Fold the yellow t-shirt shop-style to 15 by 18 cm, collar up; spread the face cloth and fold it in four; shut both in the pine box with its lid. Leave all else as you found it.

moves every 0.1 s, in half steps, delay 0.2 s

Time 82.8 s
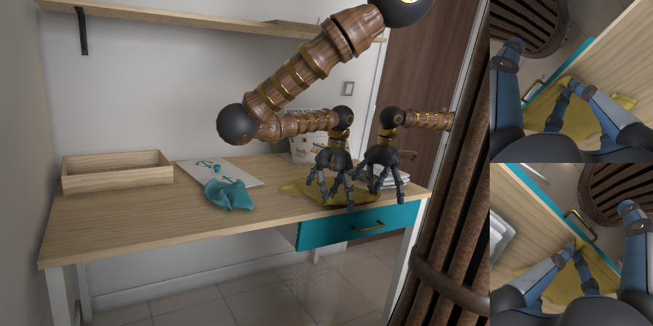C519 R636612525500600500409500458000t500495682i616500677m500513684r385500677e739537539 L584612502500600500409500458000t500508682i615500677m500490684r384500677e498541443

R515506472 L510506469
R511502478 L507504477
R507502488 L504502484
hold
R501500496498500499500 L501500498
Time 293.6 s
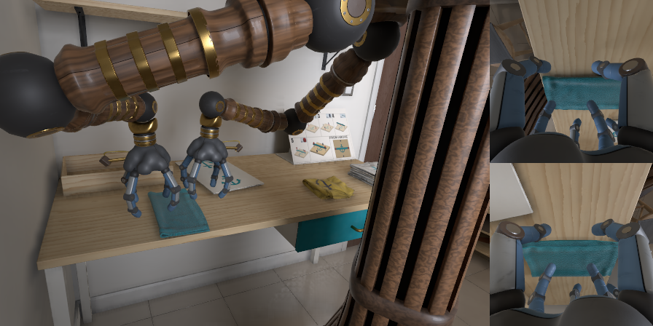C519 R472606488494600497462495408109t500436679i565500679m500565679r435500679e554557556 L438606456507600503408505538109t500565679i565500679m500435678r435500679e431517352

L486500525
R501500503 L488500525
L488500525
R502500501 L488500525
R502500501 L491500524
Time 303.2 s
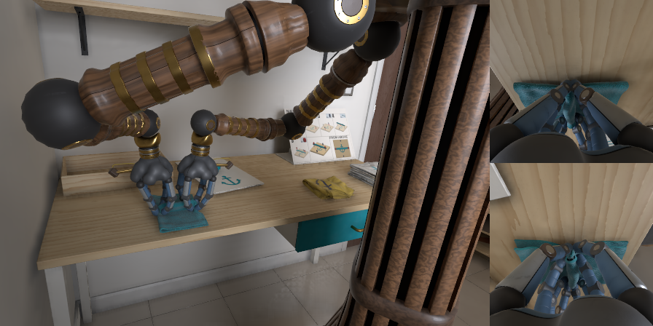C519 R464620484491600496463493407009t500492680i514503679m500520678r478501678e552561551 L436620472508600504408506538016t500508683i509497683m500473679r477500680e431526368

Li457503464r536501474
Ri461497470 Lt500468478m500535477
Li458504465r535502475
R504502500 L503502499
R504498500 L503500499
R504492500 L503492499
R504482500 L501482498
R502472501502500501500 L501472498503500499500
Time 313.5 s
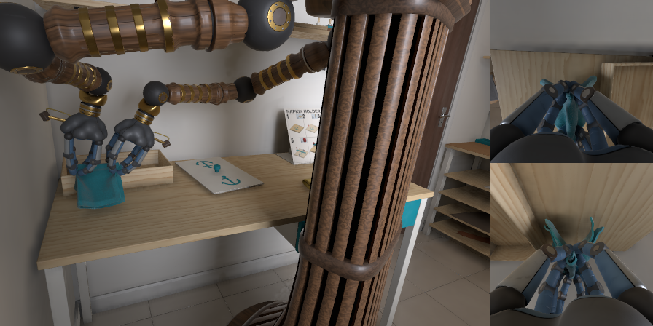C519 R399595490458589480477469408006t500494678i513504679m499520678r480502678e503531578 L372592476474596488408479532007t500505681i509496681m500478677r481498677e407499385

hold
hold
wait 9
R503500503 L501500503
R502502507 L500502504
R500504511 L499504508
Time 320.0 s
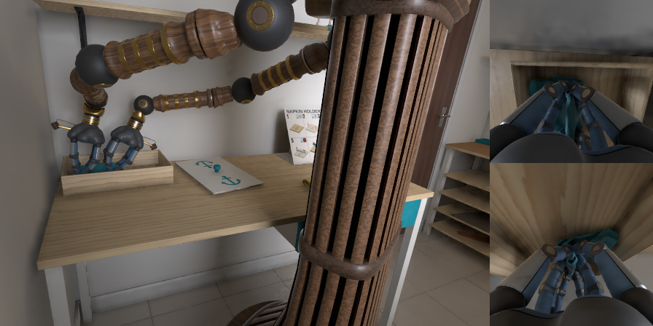C519 R375613540464587465478456413006t500494679i512504678m499520678r480502678e503531577 L348612526481594472406490532007t500505681i509496681m500478677r481498677e407511457

Rt500509493i484496490m501493500r507498500
Rt500491501i506496501
Ri506497501r507499500
R506498500t500491500i507497501m500491498r507500500
Rt500491499i507499500m499490497r509501498
Rt500491499i507500500m499489496r510501497
Rt500489500i507500500m499487494r512502495
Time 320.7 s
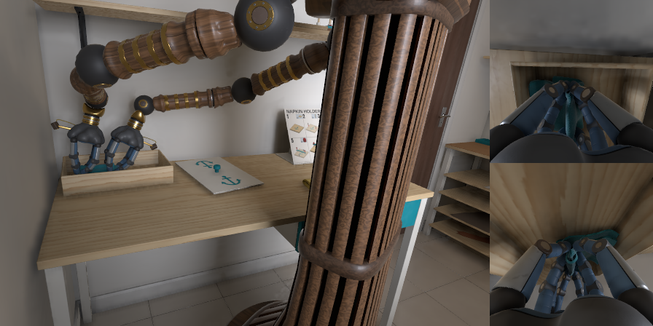C519 R375613540464586465478456413015t500484679i519500680m501519681r480499681e503532577 L348612526481594472406490532007t500505681i509496681m500478677r481498677e407511457

Ri507500500r513502494
hold
hold
hold
hold
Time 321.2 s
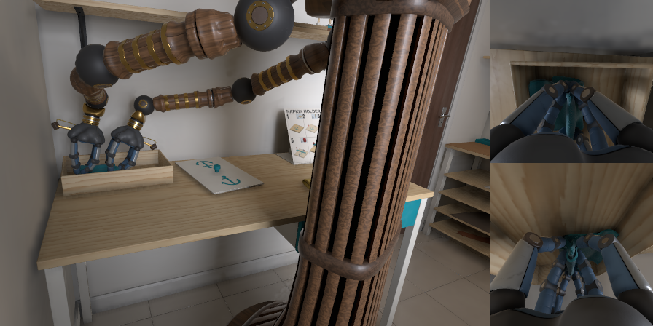C519 R375613540464586465478456413026t500470679i528500679m503516681r483497681e503532577 L348612526481594472406490532007t500505681i509496681m500478677r481498677e407511457

Lt500491494i487504491m500507500r507502499
Lt500508502i507504502
Lt500508502r507502500
Lt500509501i507503501m500507499r507501499
Lt500509501i507501501m500507500r508500499
Lt500509501i507500501r509499497
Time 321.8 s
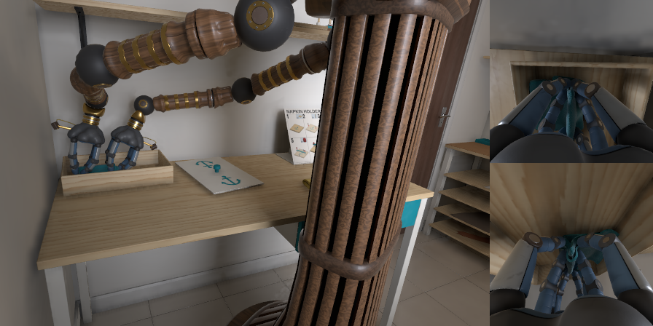C519 R375613540464586465478456413026t500470679i529500679m503516681r484497681e503532577 L348612526481594472406490532014t500513683i515500683m500478679r481501680e407511457

Lt500509500i507500501m500508499r511499496
Lt500509500i507500501m500510497r512499495
Lt500509499i507500500m500511496
Lt500505498i507500500m500512495r511498495
Lt500500496i507500500m499512495
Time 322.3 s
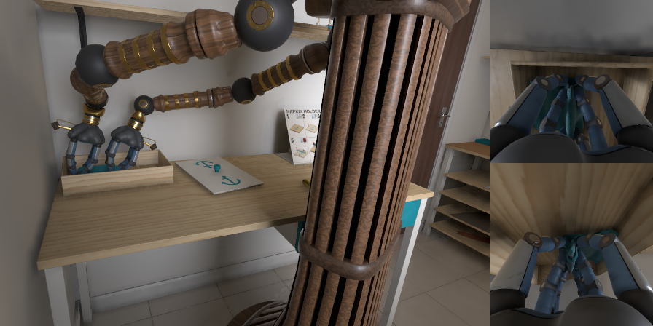C519 R375613540464586465478456413026t500470679i529500679m503516681r484497681e503532577 L348612526481594472406490532027t500527683i524500684m501480682r484502681e407511457

Lt500498497i507500500m499512495
Lt500498498i503500499m499513495
R505498504 L498498499i500500498m499513494
R504498506 L497498501i497500498
R503496508503500499500 L496496505i497500497
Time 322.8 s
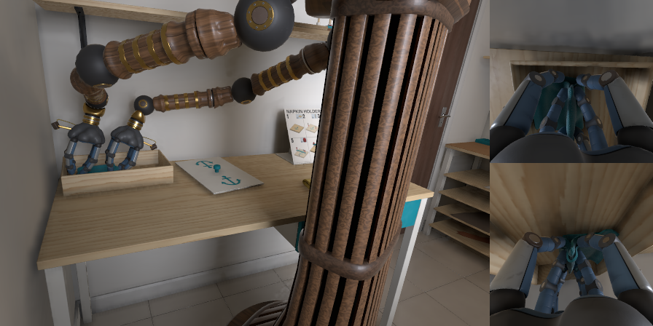C519 R375613540464586465478456413027t500470679i529500679m503516681r484497681e503532577 L348612526481594472406490532026t500528679i532500683m501482682r485504681e407511457

R502496511 L494496509i496500497
R500496515504500500500 L494496510
R498496516 L495498513
R498496516504502501500 L493498512
R498496516506502502500 L492498514r509496495
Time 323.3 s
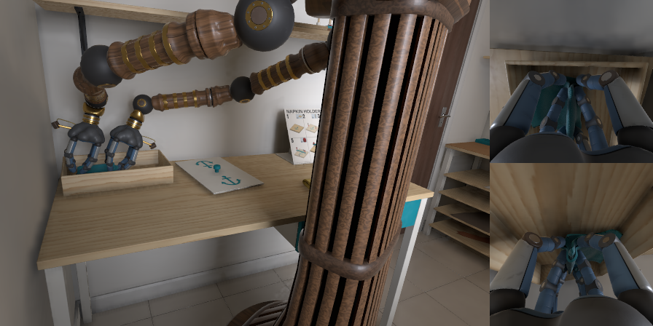C519 R373613543464587467478458412027t500470679i529500679m503516681r484497681e502531576 L347612529481594472406490531025t500527679i527500679m502482682r486504681e408511460

R500496517506500500500 L494496515
R500496517504500500500 L494496515
R498496516504500500500 L492496514
R498498516504502500500 L493496512
R499498514504502501500 L496498511
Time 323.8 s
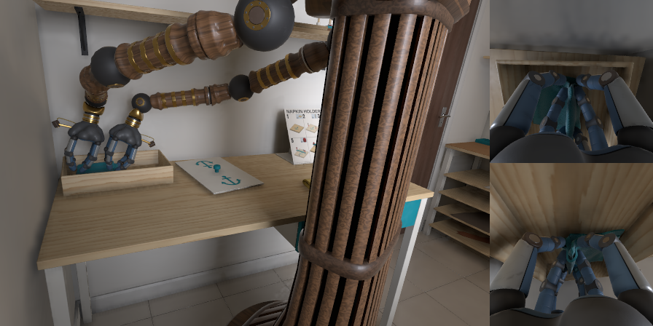C519 R371613547463588470478461411027t500470679i529500679m503516681r484497681e500529575 L344612533481594472406490531025t500527679i527500679m502483681r486504680e411512468

R499496513504500501500 L498498510
R503496510 L499496508
R504496506 L499496502
R505496504
hold
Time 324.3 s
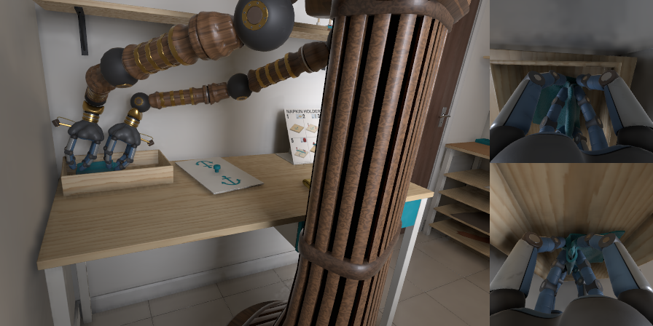C519 R369613550463589473478463410026t500470679i529500679m503516681r484496681e498528573 L343612536481594472406490531024t500527679i527500679m502483681r486504680e414512474

L503498499
hold
hold
hold
hold
hold
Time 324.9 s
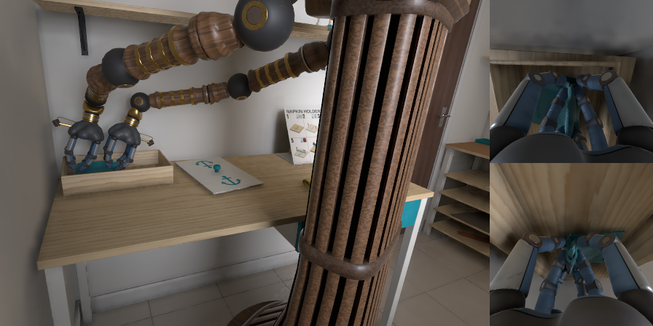C519 R369613550463589473478463410026t500470679i529500679m503516681r484496681e498527573 L342612537481594472406490531024t500527679i527500679m502483681r486504680e415512475

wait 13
L504496495
R508494501e493490495 L505494493
R509490499e496490500 L505490493502500501500
R510484497 L508482490504500501500
R514480492 L510476485505500504500e478486463
R515472489502502501500 L512468481505502504500
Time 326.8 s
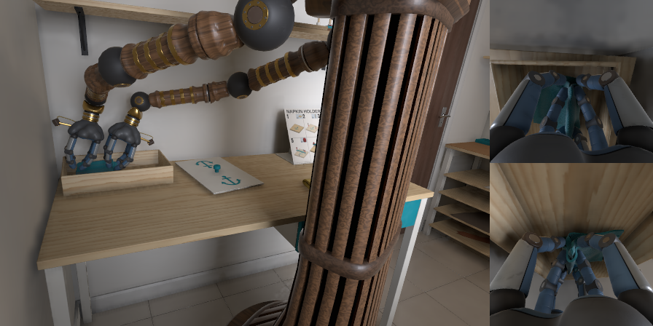C519 R370612549463589473478463410026t500470679i529500679m503516681r484496681e498526574 L343611536481594473406490531024t500527679i527500679m502483681r486505680e414511473

R517468485 L515464478506502502500
R518466486 L516464476507500503500
R517466483 L514464475507500503500
R515466482502500501500 L512466475506502502500
R514466480504500500500 L509466476506502500500
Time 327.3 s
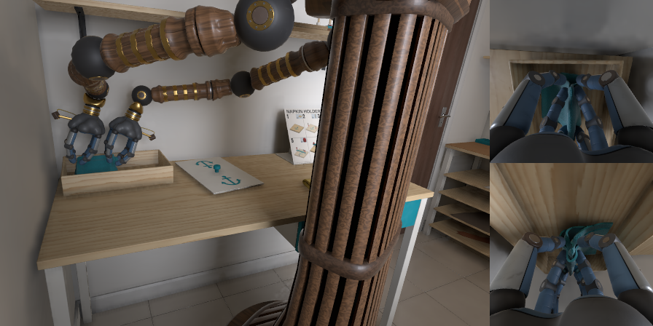C519 R372604545462589474477464410026t500470679i529500679m503516681r484496681e502525580 L346603531477595479406484531024t500527679i527500679m502483681r486505680e405506456

R514466480504502500500 L509464476506500500500
R514466480506502502500 L512464475506500500500
R517466479506500502500 L512466475506500502500e491482462
R518466477506500500500 L512466475506500502500m498511495
R514470480e492480503 L511468478
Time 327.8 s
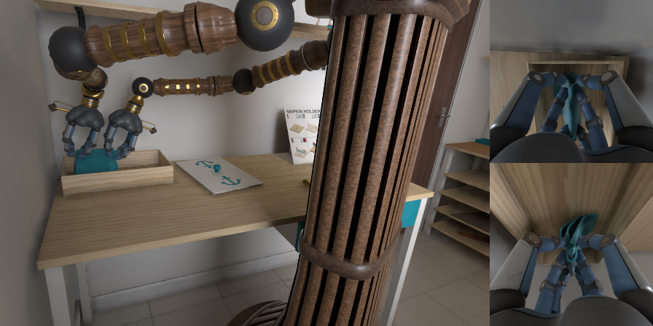C519 R375596540461589478476467409026t500470679i529500679m503516681r484496681e503523584 L349594525476596485407481531024t500527679i527500679m502484681r486505680e401502441

R513474484504502500500 L507476481503502499500
R510480491 L505484487503502499500
R507488494 L504488491502500501500
hold
R506496500
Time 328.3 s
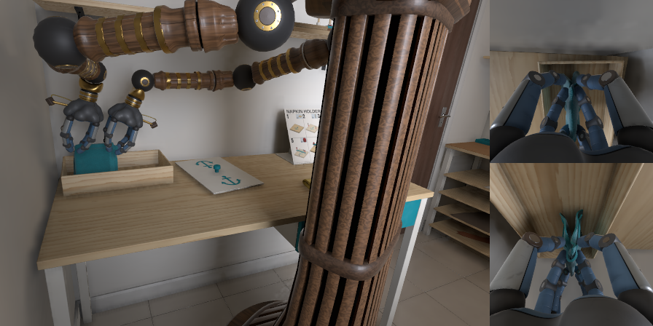C519 R377590535460590482475471408026t500470679i529500679m503516681r484496681e503519586 L351588521475596489407480532023t500527679i527500679m502484681r486505680e400498431

hold
hold
hold
hold
hold
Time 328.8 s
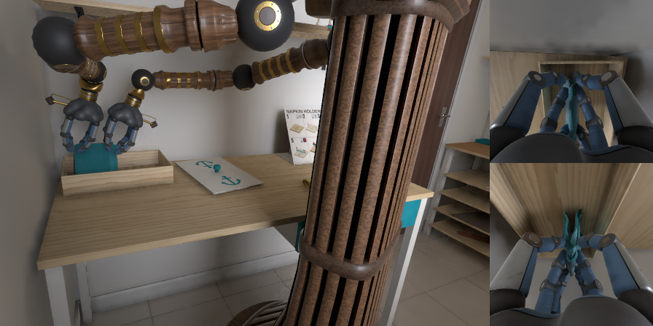C519 R377589535460590482475471408026t500470679i529500679m503516681r484496681e503519586 L351588520475596489407479531023t500527679i527500679m502484681r486505680e400498430

hold
hold
hold
hold
hold
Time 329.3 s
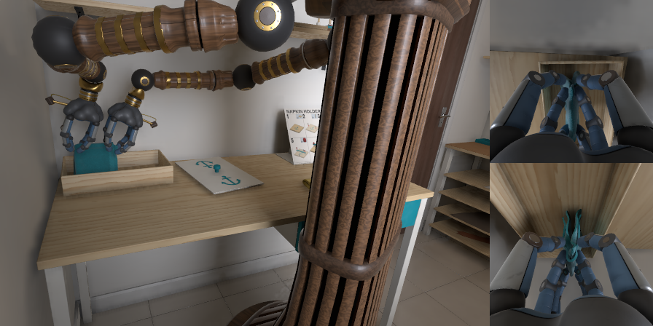C519 R377589535460590482475471408026t500470679i529500679m503516681r484496681e503519586 L351588520475596489407479531023t500527679i527500679m502484681r486505680e400498430

hold
hold
hold
hold
hold
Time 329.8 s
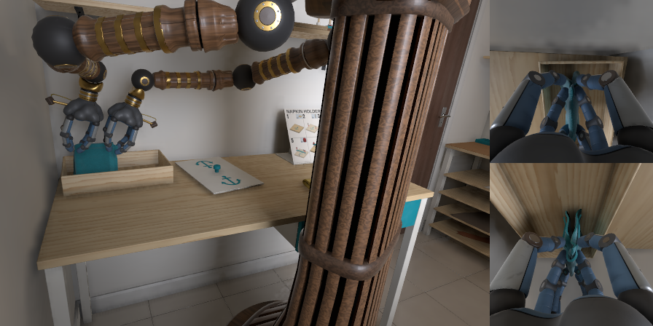C519 R377589535460590482475471408026t500470679i529500679m503516681r484496681e503519586 L351588520475596489407479531023t500527679i527500679m502484681r486505680e400498430

hold
hold
hold
hold
hold
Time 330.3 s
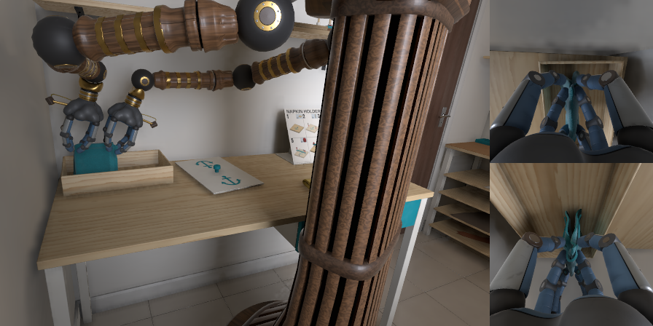C519 R377589535460590482475471408026t500470679i529500679m503516681r484496681e503519586 L351588520475596489407479531023t500527679i527500679m502484681r486505680e400498430

hold
hold
Rm497498498r503504498
Rm497507501r493504501
hold
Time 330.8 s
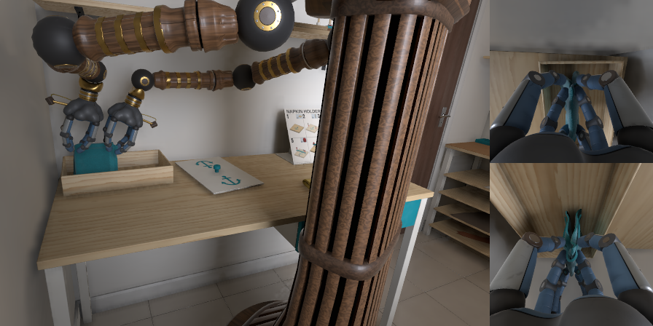C519 R377589535460590482475471408026t500470679i529500679m503516681r484496681e503519586 L351588520475596489407479531023t500527679i527500679m502484681r486505680e400498430

Rm498507501r493502501
Rm500503499r497501499
Rm500501499
Rm500498498r501500498
Rm500497497r503500497
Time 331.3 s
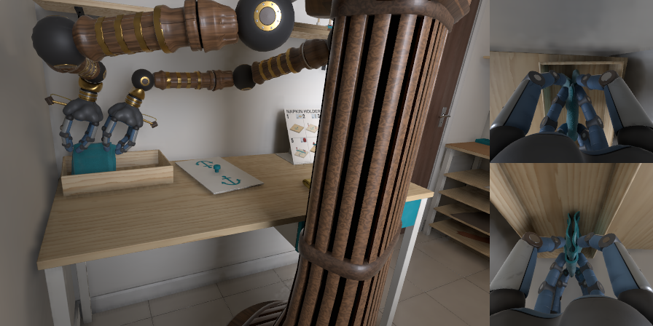C519 R377589535461590482475471408036t500470679i529500679m500526682r475500682e503519586 L351588520475596489407479531022t500527679i527500679m503486680r487507680e400498430

hold
hold
hold
hold
hold
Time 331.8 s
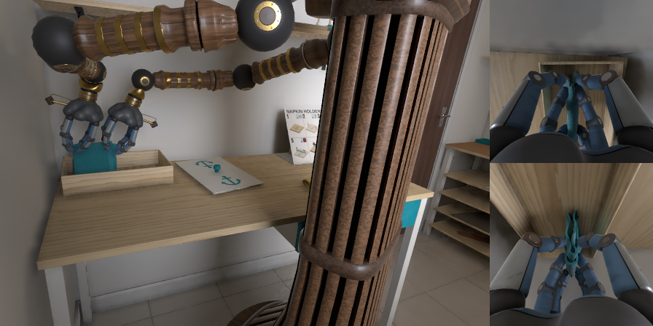C519 R377589535461590482475471408034t500470679i529500679m500524679r477499679e503519586 L351588520475596489407479531022t500527679i527500679m503486680r487507680e400498430

R504496501
hold
hold
hold
hold
hold
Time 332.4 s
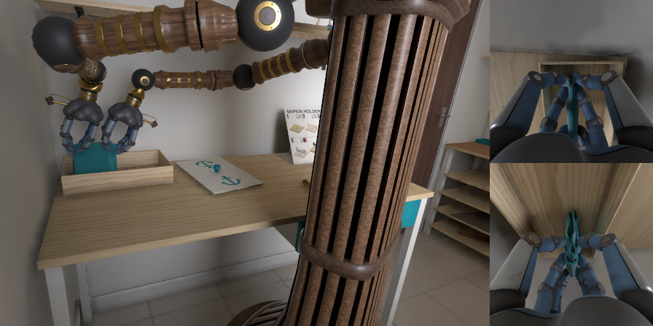C519 R377589535461590482475471408034t500470679i529500679m500524679r477499679e503519586 L351588520475596489407479531022t500527679i527500679m503486680r487507680e400498430

hold
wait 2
Rm500493500r507501500
hold
hold
Rm499493500r507501500
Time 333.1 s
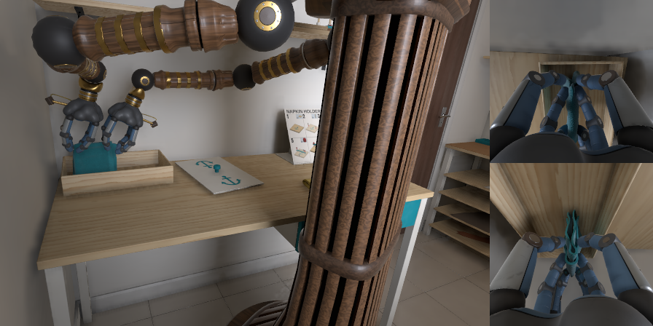C519 R377589535461590482475471408034t500470679i529500679m500523680r477499679e503519586 L351588520475596489407479531022t500527679i527500679m503486680r487507680e400498430

hold
Rm499493499r507501499
Rm499490497r510501497
Rm499490496
hold
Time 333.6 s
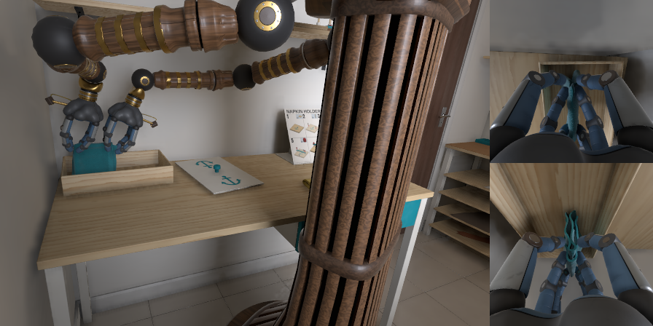C519 R377589535461590482475471408030t500470679i529500679m501520683r481499683e503519586 L351588520475596489407479531022t500527679i527500679m503485680r487507680e400498430

Rr508502496
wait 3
Lm497493501r493494501
hold
Lm498493501r493494501
Lm499495500r494497500
Lm500498499r496498499
R504496500 Lm500500498r499499498
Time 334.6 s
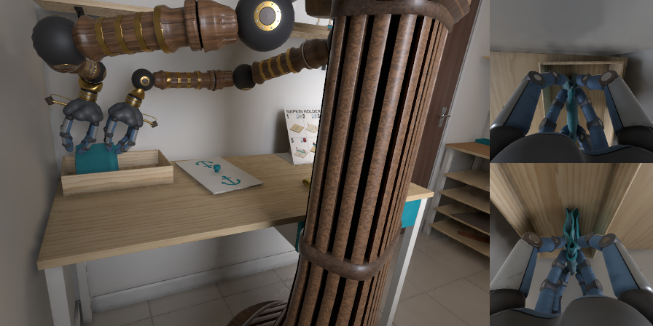C519 R377589535461590482475471408026t500470679i529500679m503516682r484496682e503519586 L351588520475596489407479531030t500527679i527500679m500477682r480502681e400498430

Lm500502497
Lm500502498r501500499
hold
hold
hold
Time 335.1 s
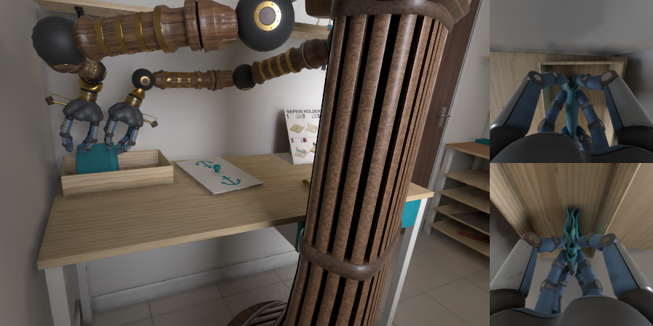C519 R378589535461590482475471408026t500470679i529500679m504516681r484496682e503519586 L351588520475596489407479531031t500527679i527500679m500476679r477500679e400498430

hold
L506496502
hold
hold
hold
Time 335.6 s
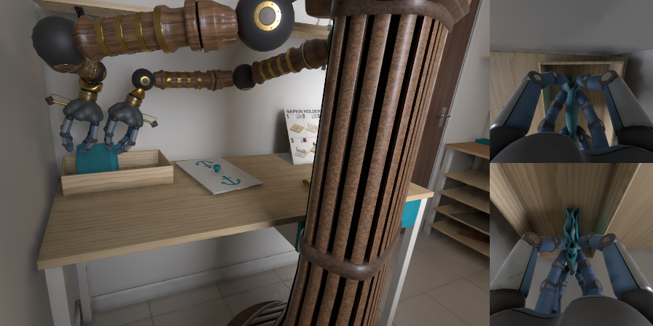C519 R378589535461590482475471408026t500470679i529500679m504516681r484496682e503519586 L351588520475596489407479531031t500527679i527500679m500476679r477501679e400498430

hold
hold
hold
Lm500507500r507499500
hold
Lm500507500r507500500
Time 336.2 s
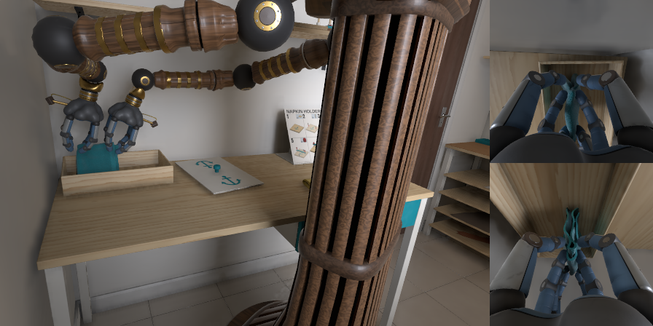C519 R378589535461590482475471408026t500470679i529500679m504516681r484496682e503519586 L351588520475596489407479531031t500527679i527500679m500476679r477501679e400498430

Lm499507499r507499499
Lm499507499r507499499
Lm499508499r507498499
Lm498509497r508498498
hold
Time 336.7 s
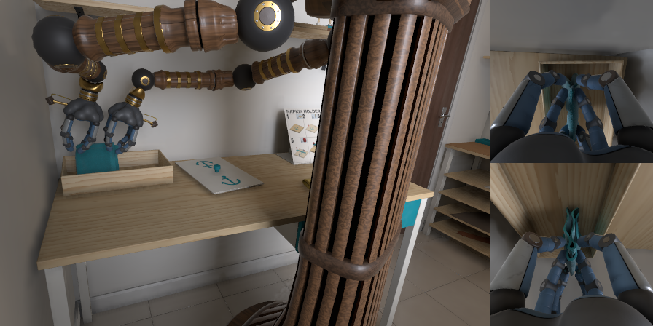C519 R378589535461590482475471408026t500470679i529500679m504516681r484496682e503519586 L351588521475596489407479531026t500527679i527500679m502481682r482502681e400498430

hold
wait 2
R507496494 L505496493
R510494487 L508494484
R515492474 L513490473
R518490464 L516488465498500499500
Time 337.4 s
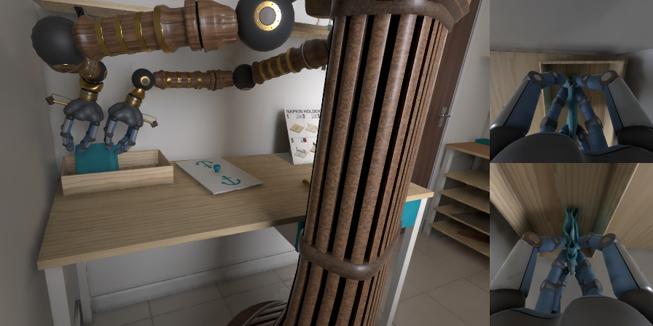C519 R378589534461590482475471408026t500470679i529500679m503516682r484496682e503519586 L352587520475596489407479531025t500527679i527500679m503483682r484503682e400498430

R519488458498498499500 L518488460
R518490460 L518488460498500499500e499494476
R516492465 L516492465496498499500e500490478
R513494473497498501500 L512494475
R509496482496498500500 L508496484496500499500
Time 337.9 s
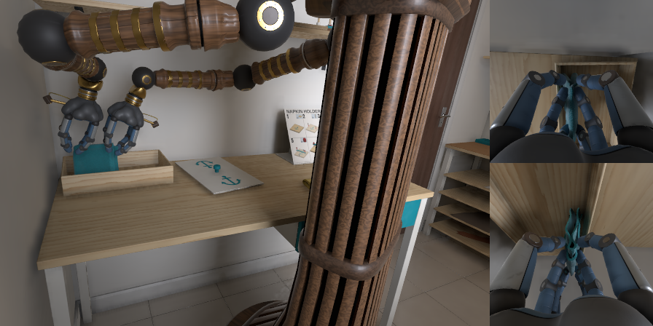C519 R382587524461590481476470408026t500470679i529500679m503516682r484496682e503519585 L356585510475596487407480531025t500527679i527500679m503483682r484503682e399497420

R506498490 L506496491
R503504499498500499500 L502504501496500499500
R498512510496500499500 L497512507
R493520519 L493520519498498499500
R491524524498498499500 L491524524496498499500
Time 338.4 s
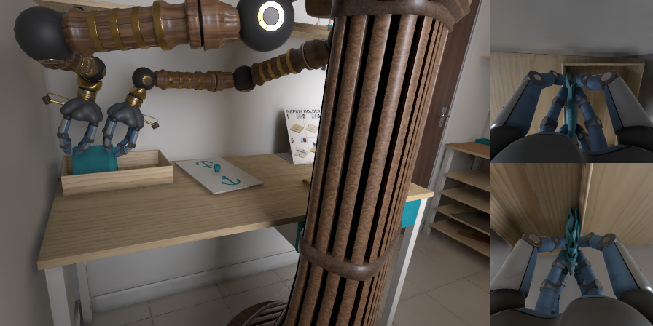C519 R382587521461590479476468408026t500470679i529500679m504516682r484496682e503520585 L356586507477596485407482532025t500527679i527500679m503483682r484503682e399496418

R491522529496498499500e495502491 L489522528496500499500
R491516529 L489516528496500500500
R491514529496500499500 L492514527
R492514527496500499500 L492516527498500499500
R489514528 L490516526496500499500
